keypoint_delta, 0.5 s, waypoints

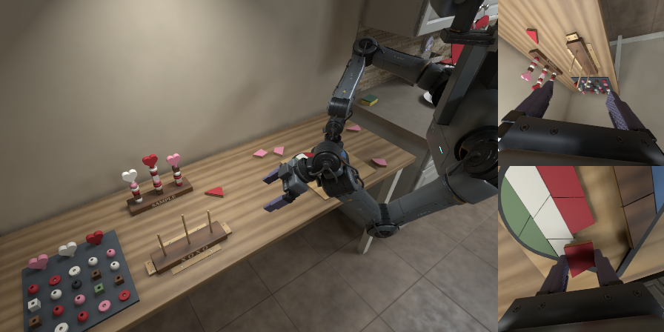R 349 834 1013, 0 100 0, 95 0 31, 46. L 51 604 601, -70 71 10, -1 12 -99, 94. Base. Camera 903, -1 64 77, 100 1 0

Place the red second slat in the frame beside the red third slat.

R516507524517501490486500509 L500500500500500500500500500 B500500500
